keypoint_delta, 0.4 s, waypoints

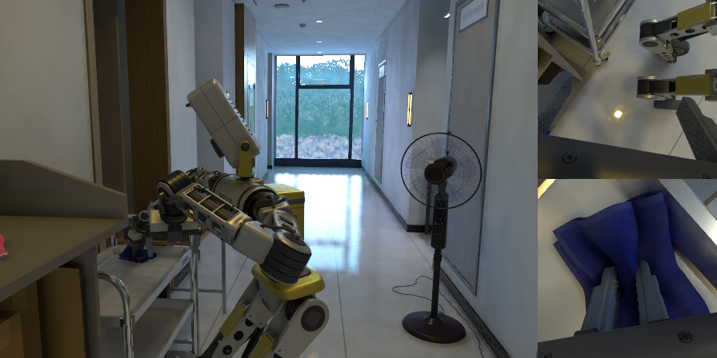R -589 630 1894, -30 93 21, 59 1 81, 17. L -236 339 1050, -15 84 52, 96 1 27, 99. Base. Camera 1312, 0 15 99, 100 0 0

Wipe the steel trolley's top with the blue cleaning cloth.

R524502504514504503507504491 L500500501500499499500500499 B500500500
